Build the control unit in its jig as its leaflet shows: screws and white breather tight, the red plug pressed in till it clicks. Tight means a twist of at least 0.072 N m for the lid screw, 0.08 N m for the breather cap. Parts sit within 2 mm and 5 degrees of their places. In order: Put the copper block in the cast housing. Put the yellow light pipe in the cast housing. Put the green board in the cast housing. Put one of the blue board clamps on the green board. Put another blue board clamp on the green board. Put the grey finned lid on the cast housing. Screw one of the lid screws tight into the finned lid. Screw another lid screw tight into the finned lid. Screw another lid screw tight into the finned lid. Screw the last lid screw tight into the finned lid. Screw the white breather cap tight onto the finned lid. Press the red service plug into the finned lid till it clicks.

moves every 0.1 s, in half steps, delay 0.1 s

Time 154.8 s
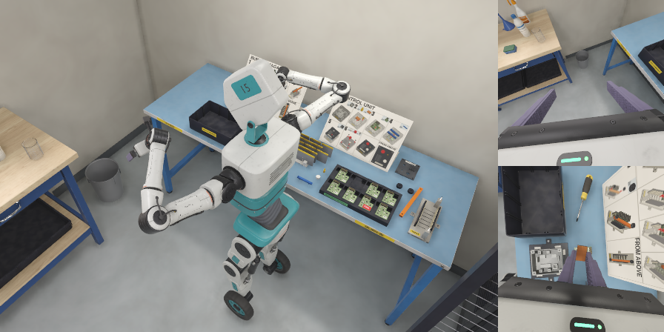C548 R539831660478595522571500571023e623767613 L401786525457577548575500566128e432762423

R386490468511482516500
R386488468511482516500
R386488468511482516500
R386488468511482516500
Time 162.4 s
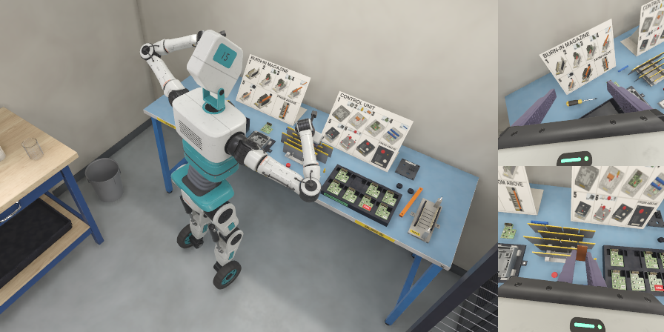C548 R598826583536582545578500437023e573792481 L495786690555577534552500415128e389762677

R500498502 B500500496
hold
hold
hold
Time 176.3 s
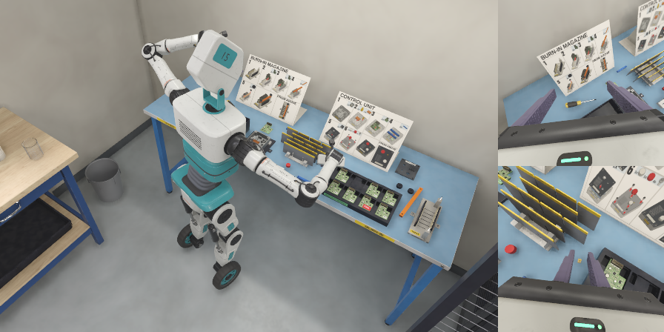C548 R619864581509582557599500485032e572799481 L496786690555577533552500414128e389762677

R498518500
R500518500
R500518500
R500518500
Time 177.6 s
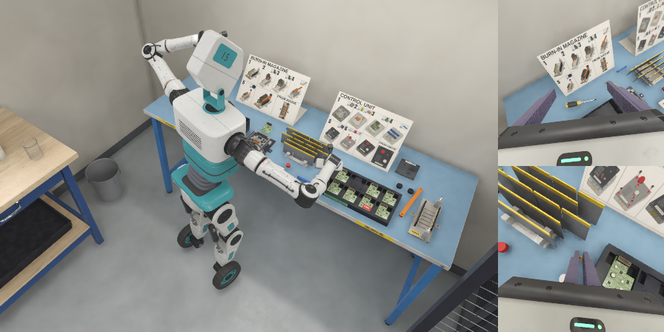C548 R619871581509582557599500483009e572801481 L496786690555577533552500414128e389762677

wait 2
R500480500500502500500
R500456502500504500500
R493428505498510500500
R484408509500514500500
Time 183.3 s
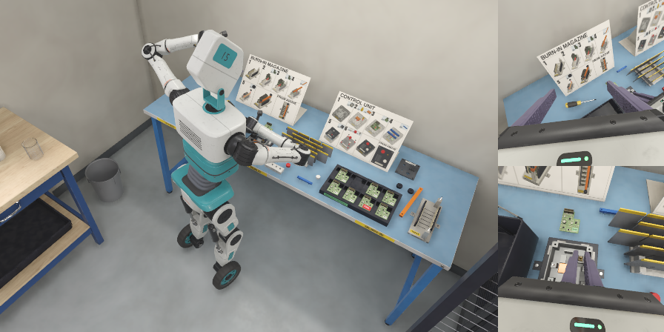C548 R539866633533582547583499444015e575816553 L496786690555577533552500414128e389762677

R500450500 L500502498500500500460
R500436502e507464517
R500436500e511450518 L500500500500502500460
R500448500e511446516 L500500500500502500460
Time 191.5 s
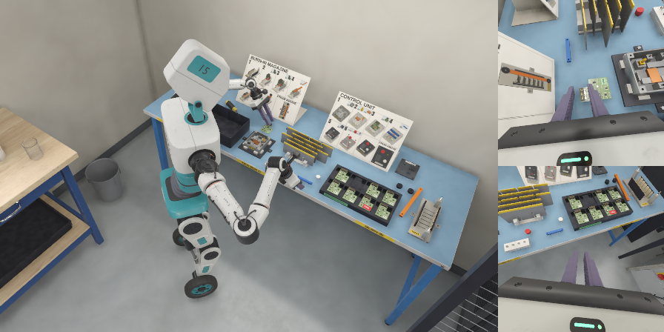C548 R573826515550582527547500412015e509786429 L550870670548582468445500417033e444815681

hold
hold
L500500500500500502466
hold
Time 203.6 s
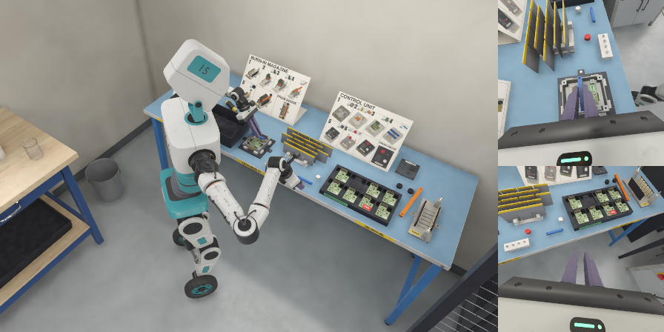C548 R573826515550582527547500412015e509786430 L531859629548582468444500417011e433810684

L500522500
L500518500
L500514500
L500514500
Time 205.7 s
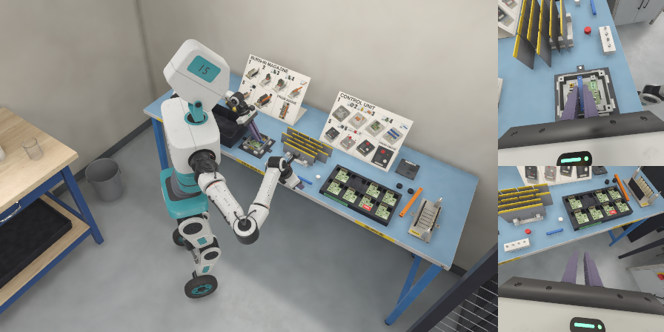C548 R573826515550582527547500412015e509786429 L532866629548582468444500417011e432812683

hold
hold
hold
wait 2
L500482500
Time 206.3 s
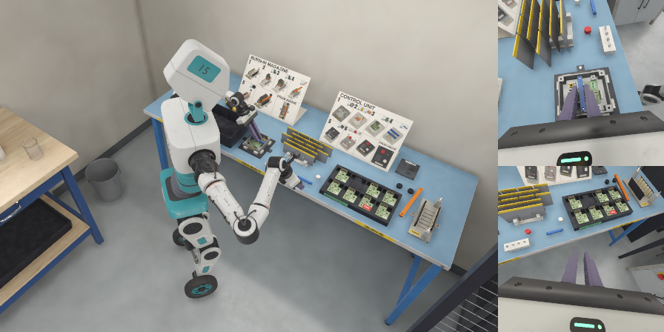C548 R573826515550582527547500412015e509786429 L532866629548582468444500417017e432812683

L505464497
L525452474
L548452447
L565466430
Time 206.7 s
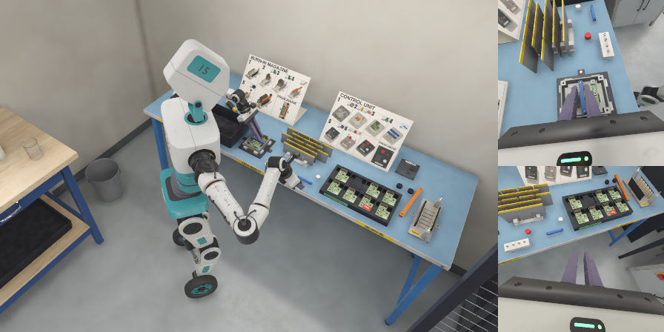C548 R573826515550582527547500412015e509786430 L534859626548582468444500417017e436813683

L573482419500500502517
L578492414
L578494414
L577498416
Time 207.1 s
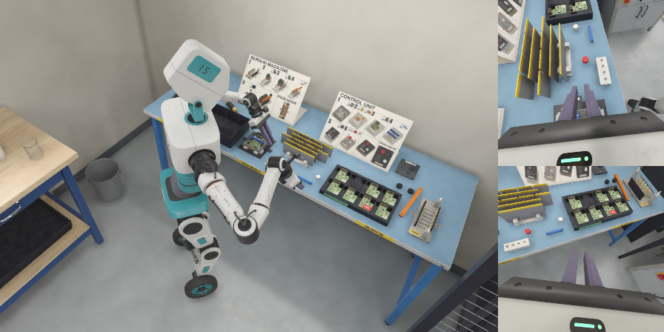C548 R573826515550582527547500412015e510786430 L549854609547582467444499417017e460822673

L577500416
L578502414
L578504414
L577508416500498498500
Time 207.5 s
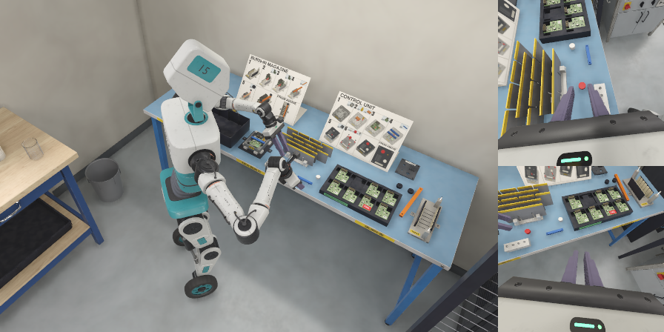C548 R573826515550582527547500412015e510786430 L567854590546583468444499417034e481823657

L577510418
L577514418
L573522421
L557530439
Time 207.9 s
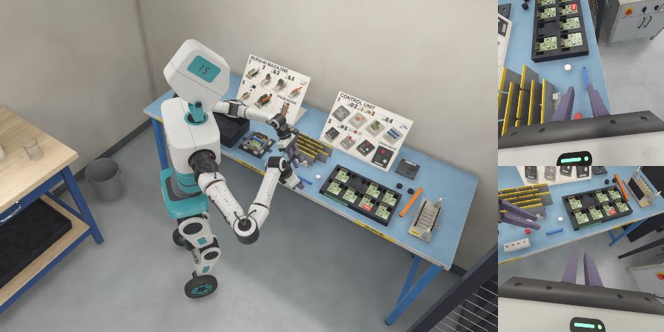C548 R573826515550582526547500412015e510786430 L584856571546583468444499417034e496820638

L539534460
L520524481
hold
hold
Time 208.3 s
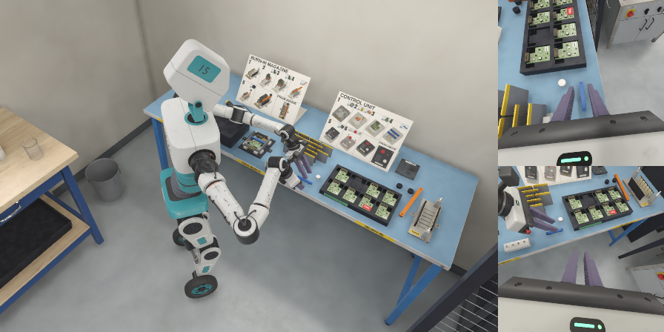C548 R573826515550582527547500412015e510786430 L592862561547583468444500417034e501818626

hold
hold
hold
hold
L502502502
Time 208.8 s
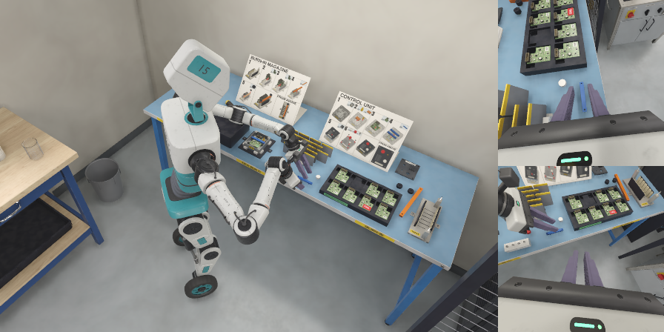C548 R573826515550582527547500412015e509786429 L593862561547582468444500417034e501819626

hold
hold
hold
L496512499
L494526499
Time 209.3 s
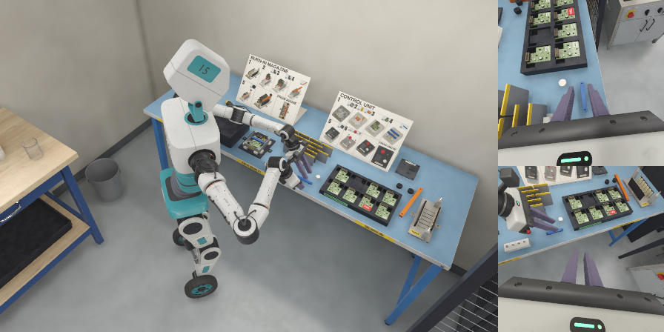C548 R573826515550582527547500412015e509786429 L593863561547582468444500417034e501819626

L496530501
L498528502500502498500
L500524500
L500518500
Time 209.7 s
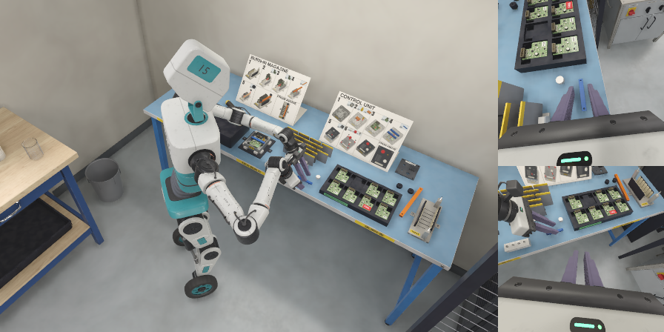C548 R573826515550582527547500412015e509786429 L592868562548582468444500417034e499821626

L500514500
L500514500
L500508500
L500502500
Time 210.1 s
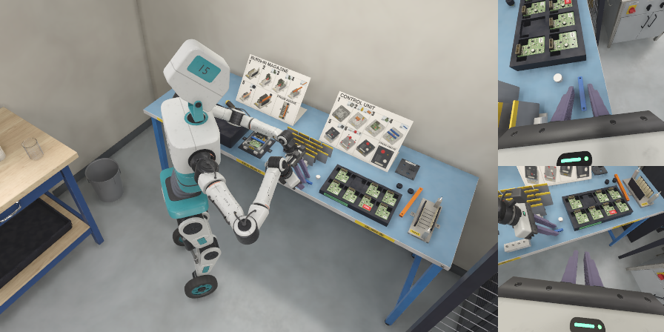C548 R573826515550582527547500412015e509786429 L592872562548582468444500417034e498823626

L500500500500500500466
hold
hold
hold
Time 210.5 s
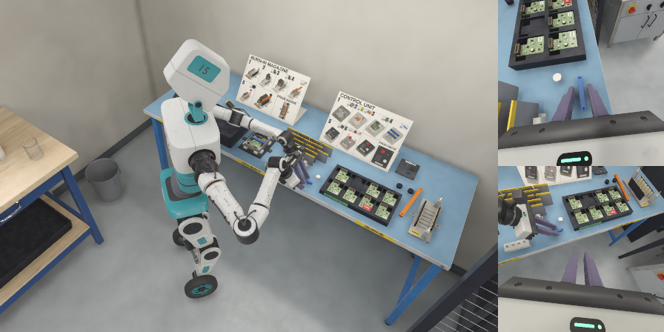C548 R573826515550582527547500412015e509786429 L592873561548582468444500417021e498823626

hold
hold
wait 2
L500480500
L497456504
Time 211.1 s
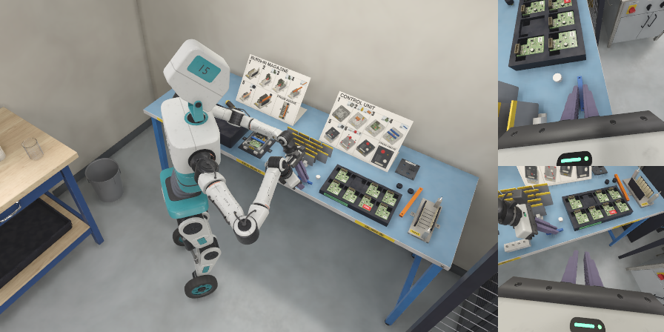C548 R573826515550582527547500412015e509786430 L592872561548582468444500417011e498823626

L485428514
L471414525
L454418541
L440434555
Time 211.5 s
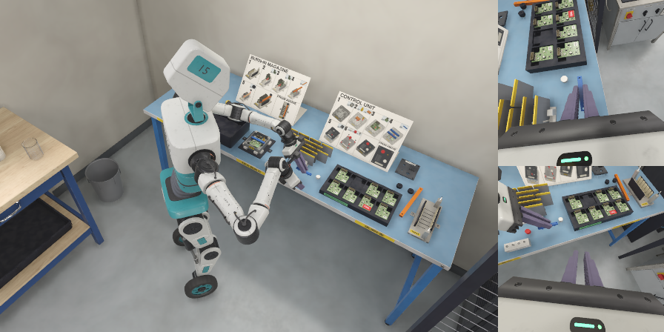C548 R573826515550582527547500412015e509786429 L587856566548582468444501417011e499819632

L428454563e463506571
L423468570e453512573
L421482572
L418490573
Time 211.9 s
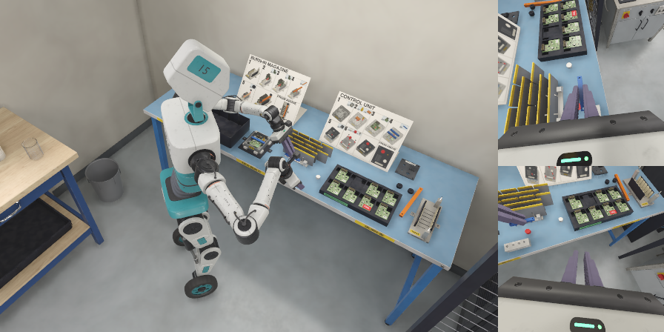C548 R573827515550582527547500412015e509786429 L572846580549581468444501417011e491819648

L418496573
L418500573
L418504573
L418508575
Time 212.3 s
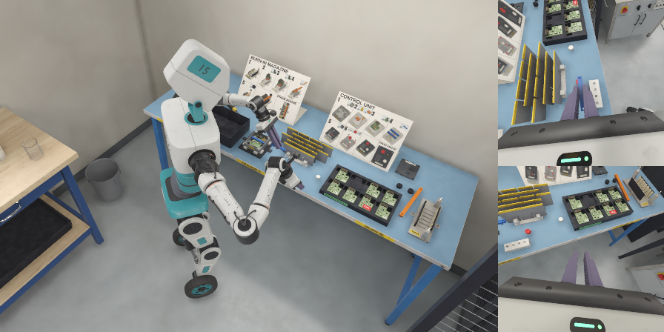C548 R573826515550582527547500412015e509786429 L554845596549581468444501417011e475821664

L418512575
L418518573500500502500
L421530570
L428540565
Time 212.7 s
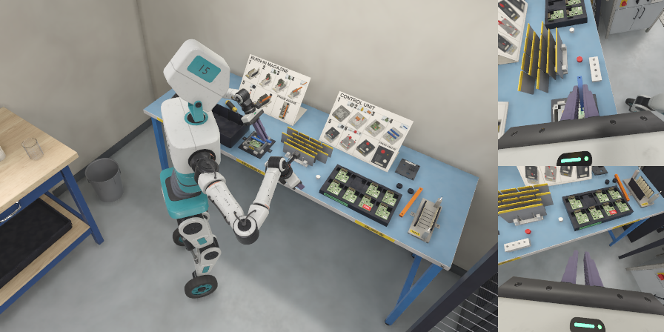C548 R573826515550582527547500412015e509786429 L534849614548582468444500417011e445816681

L449546546
L471546527
L488528512
hold
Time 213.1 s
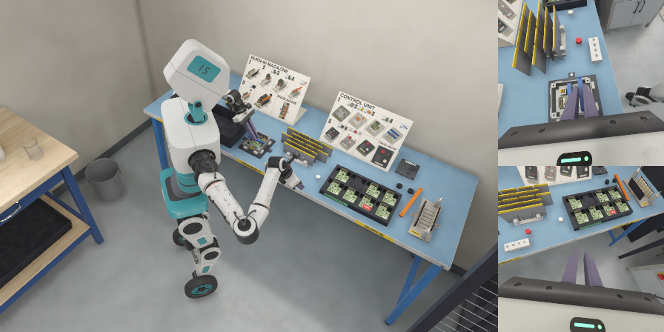C548 R573826515550582527547500412015e509786429 L526857621548582468444500417011e432812684

L500502500
hold
L500502500
L500508500
L500516500
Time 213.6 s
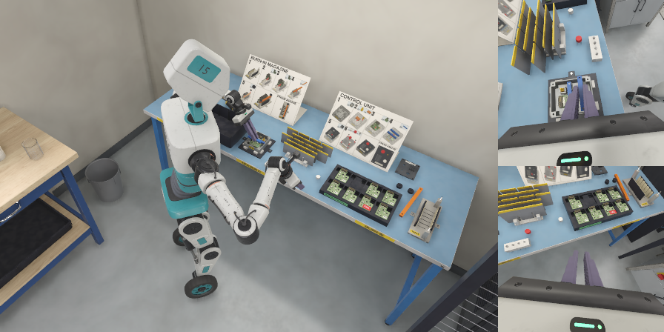C548 R573826515550582527547500412015e509786430 L526858621548582468444500417011e432811684

L500520500
L500522500
L500518500
L500514500
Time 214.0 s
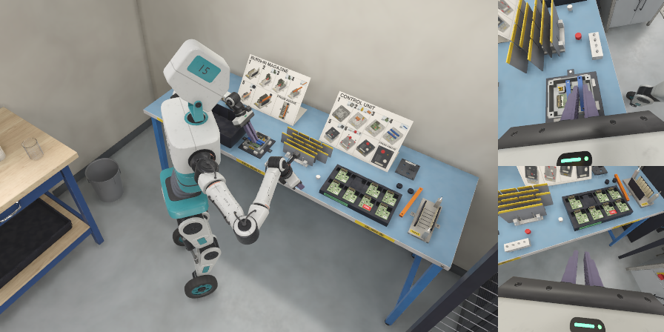C548 R573826515550582527547500412015e509786430 L526862621548582468444500417011e431813683

L500512500
L500512500
L500508500
hold
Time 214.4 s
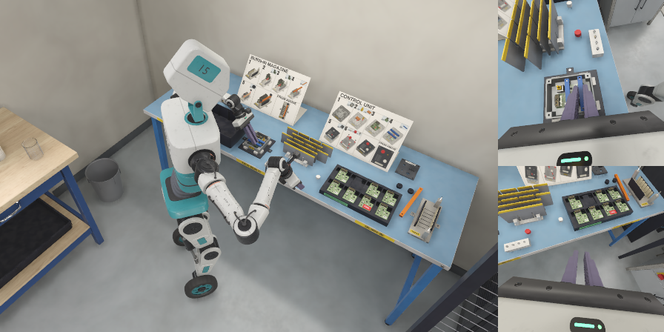C548 R573826515550582527547500412015e509786430 L526865621548582468444500417011e431814683

hold
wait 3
L500498500
hold
hold
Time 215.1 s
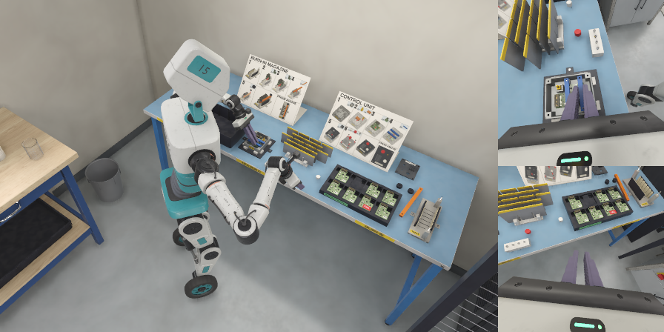C548 R573826515550582527547500412015e509786430 L526865621548582468444500417011e431814683

hold
L500502500
L500506500
L500508498
L500506498500500500515
L500502500500500502506
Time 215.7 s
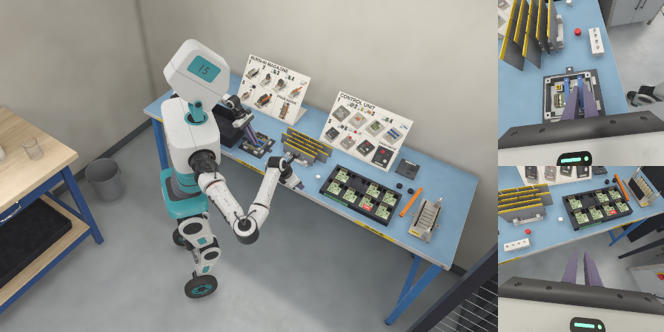C548 R573826515550582527547500412015e509786430 L526866621548582468444500417011e431814683

hold
L500502500500500500500
hold
hold
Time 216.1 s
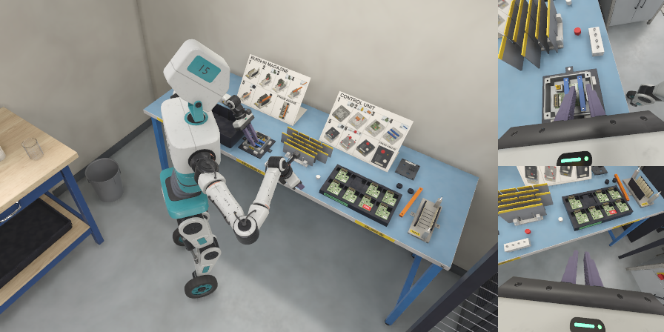C548 R573826515550582527547500412015e509786430 L526866621547582468444500417024e431814682

hold
L500500500
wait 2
R494476487 L500486500
R487452469 L500468502
R479438448 L500444514
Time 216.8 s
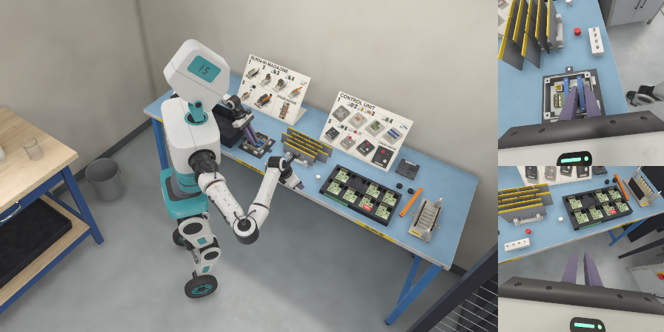C548 R573824514550582527547500412015e508785429 L526865621547582468444500417017e431814683

R473438430 L501428529
R469440422500502500500 L500424545500498500500
R467442419500508498500 L502426559500492500540
R470444416501520496500 L504428572500468500540
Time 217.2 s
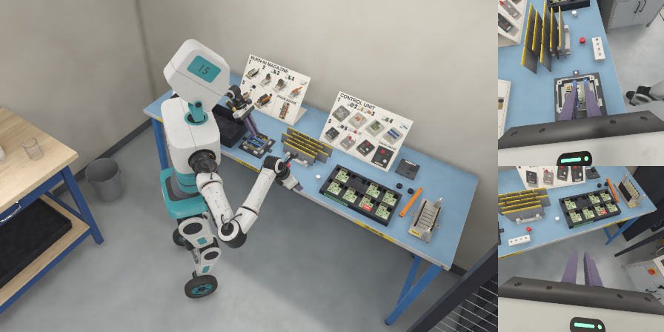C548 R567811500551582527546500411015e495782423 L527851627548582468445500417017e430807685

R471446412503532496500 L507432578500442500540
R471448410503536496500e447506491 L506434582500430500540
R469450409501536496500e452510494 L504436582500428500500
R469450409501538494500e462510497 L502448569500440500500
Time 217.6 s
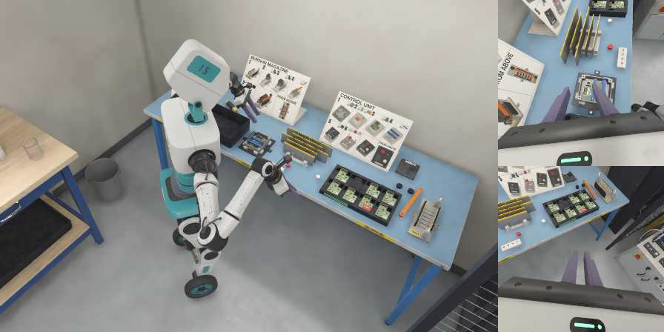C548 R560799480558580517527500404015e479782419 L528835644556582488479500402063e426798687

R471452412501538494500e465510500 L503462553500456500500
R476460425499530496500e478504500 L503480529500474500500
R481470444498522498500e488500498
R491484468498514500500e494500497 L500502500
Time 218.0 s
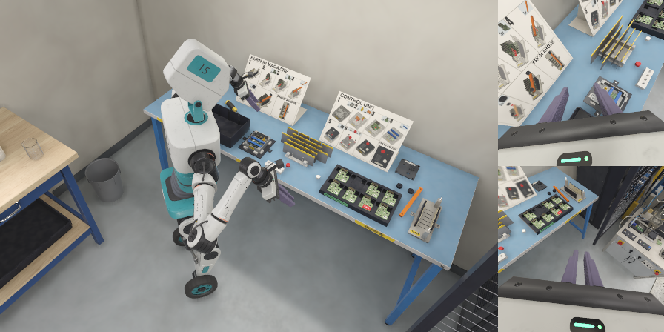C548 R553787461564577500500500400015e470784418 L528826656557582508514499401063e430797687

hold
L500500500
R500502502500500500500
R500500500
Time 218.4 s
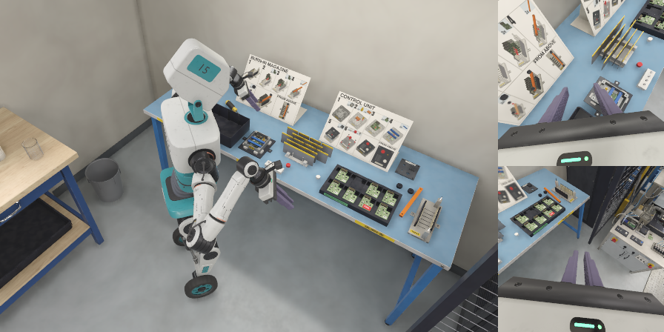C548 R552786458564577497496500400015e470784418 L528826656557582508514500401063e429797687

hold
hold
B500500494
B500500484
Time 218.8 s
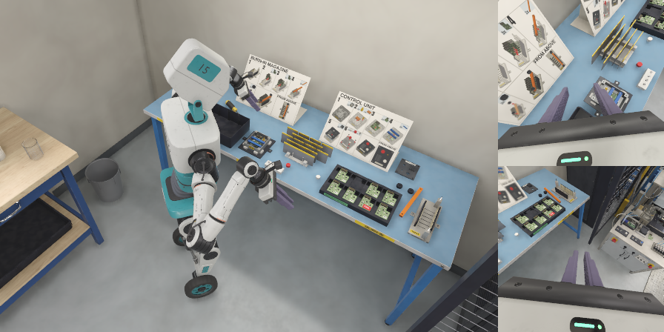C548 R552786458564576498496500400015e470784418 L528826656557582508514500401063e429797687

B500500472
L500500498 B500500461
R498500498 B500500452
L502500498 B500500443
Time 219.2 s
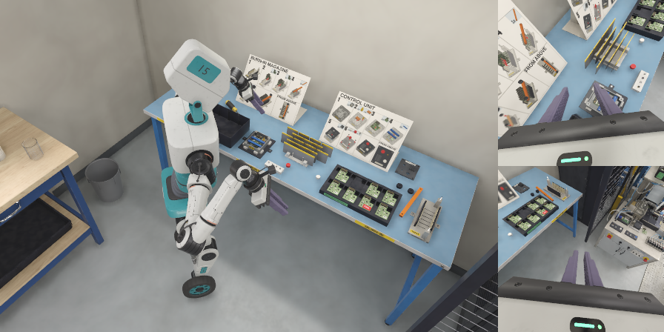C548 R545786449564576492488500401015e460784416 L536826648557582503506500400063e440797688

B500500436
B500500430
B500500426
R498500500 B500500424
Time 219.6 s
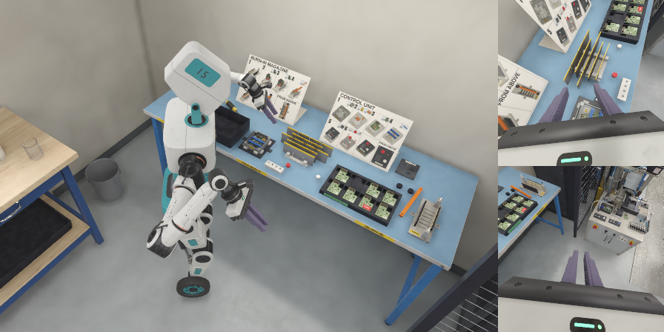C548 R523786431561576480469500405015e433784415 L554826628557582492487500401063e468798684

B500500424
B500500425
B500500428
B500500433
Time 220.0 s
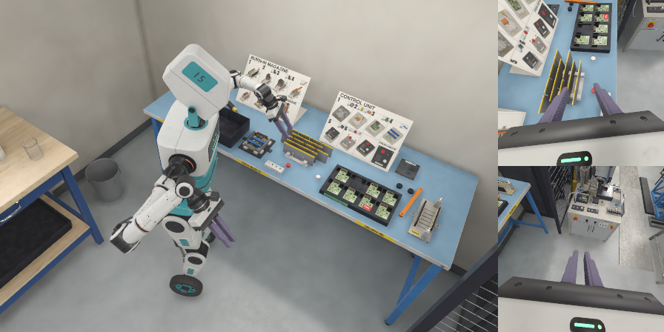C548 R489786413554576465445500416015e394784423 L570826595553582478461500408063e505798671

B500500439
B500500447
B500500456
R502500500 B500500466
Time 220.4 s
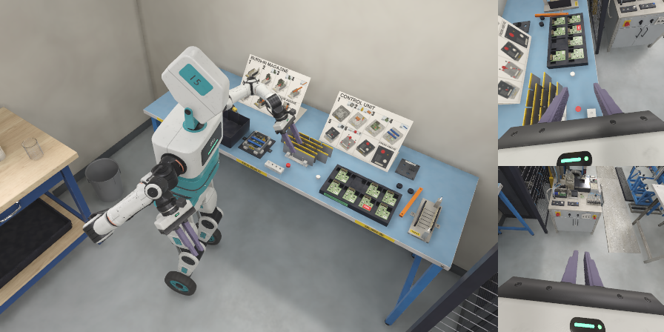C548 R466786406548576457433500426015e378784430 L576826573548582469447500415063e521798660

L500500502 B500500477
R502500500 B500500489
R504500501 L500500502 B502500497
B506500500
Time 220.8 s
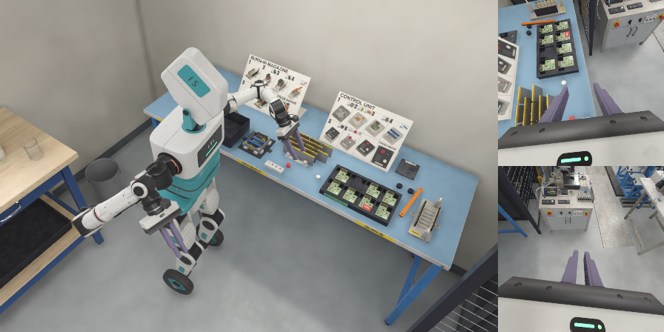C548 R455786405544576453427500431015e369784435 L577826563546582466441500420063e529797654

B511500500
B517500499
B523500498
B528500497
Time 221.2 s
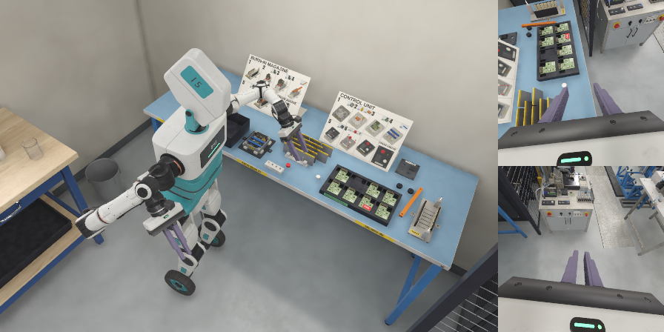C548 R459786403544576453427500432015e373784432 L581826561546582466440500420063e533797652

B533500496
B538500496
B543500496
B548500496
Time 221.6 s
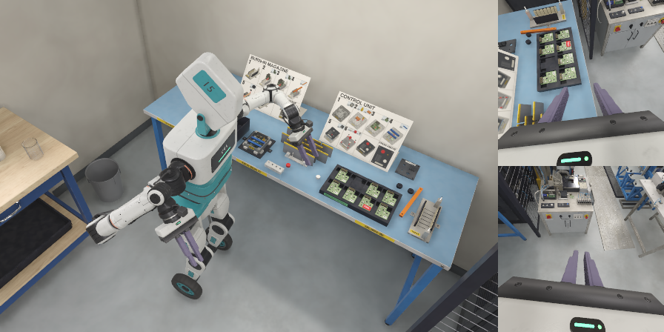C548 R471786396544576452426500432015e385784426 L594826553546582465440500420063e547797645

B552500496
B555500496
B558500495
L500500500 B562499494
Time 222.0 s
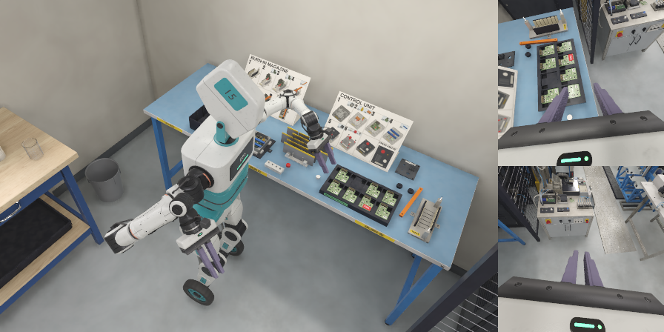C548 R489786385543576452426500433015e403784417 L614826541545582465439500421063e568797633

B565499494
R500502498 B567500494
B569500494
B571500494
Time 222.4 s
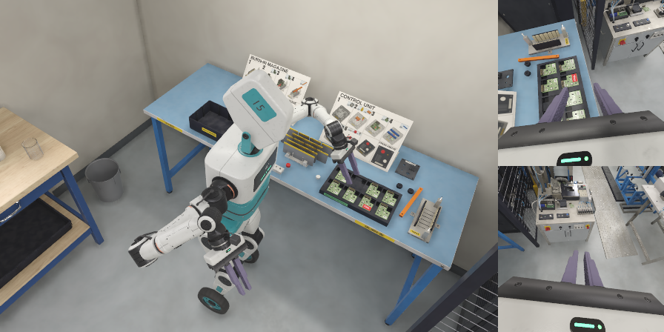C548 R512786371542576451424500435015e426784405 L640826524544582464437500422063e595797618

B572500494
B572499494
B572499494
B572500494
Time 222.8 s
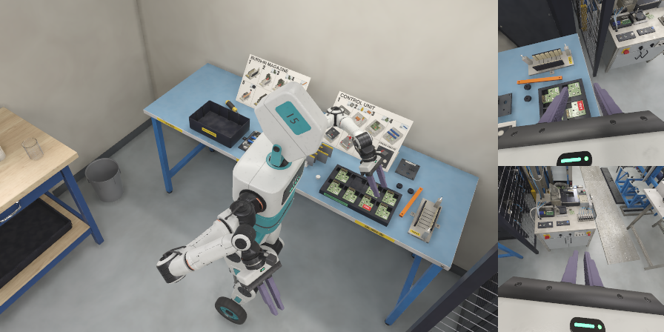C548 R537786355541576450423500436015e452784390 L668826506544582463436500423063e625797600

B571500494
B570499494
B569499494
B567500494
